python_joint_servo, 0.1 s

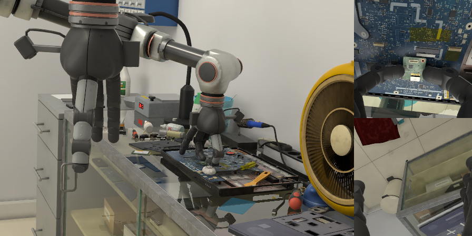R joints -19 112 12 118 105 -73 -58, 468 -517 228, 0 0 -100, 0 100 0, 126, tips 0 -75 145, 23 74 147, 0 74 147, -23 74 147. L joints 72 21 -83 52 -105 83 -34, 666 173 19, -2 5 -100, 41 -91 -5, 20, tips 0 20 129, 23 -93 137, 0 -18 130, -23 -93 137. Torso joints 686. Base. Camera 564 -1242 411, 2 98 -20, 100 0 6
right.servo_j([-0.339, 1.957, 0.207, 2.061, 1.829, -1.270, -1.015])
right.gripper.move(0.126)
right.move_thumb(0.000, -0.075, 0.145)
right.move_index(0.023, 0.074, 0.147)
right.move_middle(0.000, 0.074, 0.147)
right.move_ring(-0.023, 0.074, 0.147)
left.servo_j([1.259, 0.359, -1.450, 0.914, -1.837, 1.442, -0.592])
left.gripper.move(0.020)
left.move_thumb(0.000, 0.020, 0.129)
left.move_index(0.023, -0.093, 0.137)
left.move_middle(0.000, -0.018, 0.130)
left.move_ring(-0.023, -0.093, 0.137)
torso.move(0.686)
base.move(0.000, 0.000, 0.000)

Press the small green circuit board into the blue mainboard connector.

right.servo_j([-0.341, 1.957, 0.208, 2.060, 1.830, -1.270, -1.016])
left.servo_j([1.259, 0.358, -1.450, 0.913, -1.838, 1.442, -0.592])
left.gripper.move(0.021)
left.move_thumb(0.000, 0.021, 0.128)
left.move_index(0.023, -0.094, 0.136)
left.move_middle(0.000, -0.019, 0.130)
left.move_ring(-0.023, -0.094, 0.136)
